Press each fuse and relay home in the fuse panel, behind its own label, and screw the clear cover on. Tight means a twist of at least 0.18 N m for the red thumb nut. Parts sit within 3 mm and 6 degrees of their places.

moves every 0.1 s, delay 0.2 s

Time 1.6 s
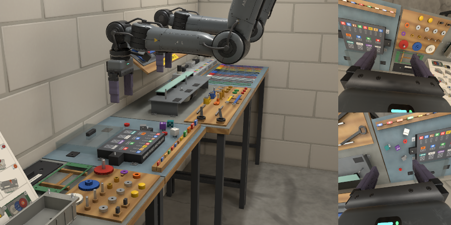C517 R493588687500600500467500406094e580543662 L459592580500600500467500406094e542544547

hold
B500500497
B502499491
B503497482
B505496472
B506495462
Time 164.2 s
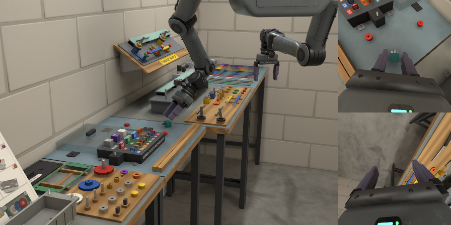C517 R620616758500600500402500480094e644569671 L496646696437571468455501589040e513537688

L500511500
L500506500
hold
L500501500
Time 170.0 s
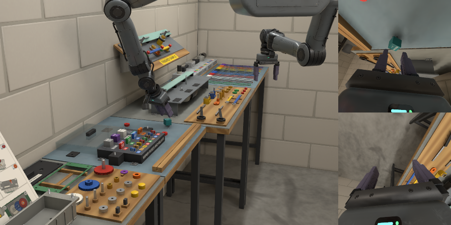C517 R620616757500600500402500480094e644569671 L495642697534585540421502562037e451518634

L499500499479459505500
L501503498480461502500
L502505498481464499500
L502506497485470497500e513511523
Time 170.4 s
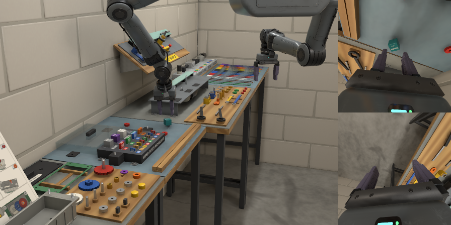C517 R620616758500600500402500480094e644569671 L495641697503597524400502504042e454520641

L502506498489478497500
L500507499494489498500
L500508500498497499500
L500505499
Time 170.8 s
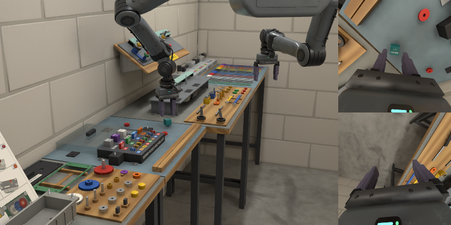C517 R620616758500600500402500480094e644570671 L496643696500600502409501459042e459525650

hold
hold
hold
hold
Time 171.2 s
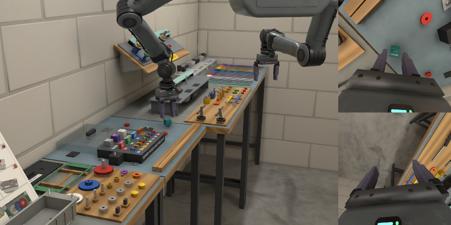C517 R620616758500600500402500480094e644569671 L496645696501600500410501457042e460527651

L500508501
L499516501500501500500
L500518500
L500515499
L500508500
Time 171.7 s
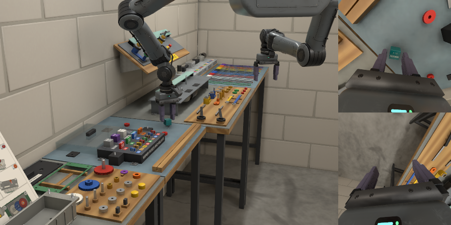C517 R620616758500600500402500480094e644569671 L496649696501600500410501457042e461529652

L500502500
hold
L500500500500500500460
L500500500500500500460
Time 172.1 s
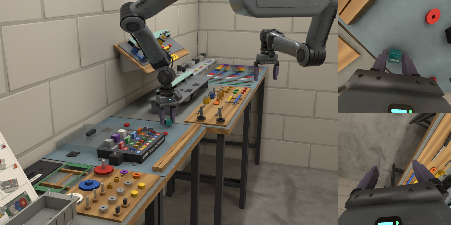C517 R620616758500600500402500480094e644569671 L496652696501600500409501458042e463531652

L500500500500500500460
hold
L500500500500500500461
hold
hold
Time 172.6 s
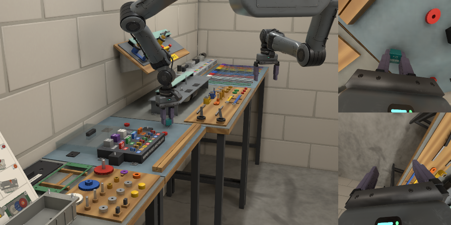C517 R620616758500600500402500480094e644569671 L496652696501600500409501458027e463531652

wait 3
L500484500
L499470498
L489472491500496500500
L480481481500491500500e483481479
